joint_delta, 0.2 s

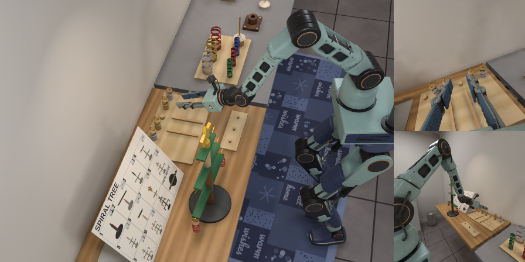R joints -14 40 -7 116 -140 40 -13, 687 -32 955, 82 -33 -47, -38 -93 0, 38. Torso joints 363. Base. Camera 540 1231 2435, 5 -60 -80, -100 -2 -5

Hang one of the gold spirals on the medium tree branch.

R547564501445449499531500 B500500500
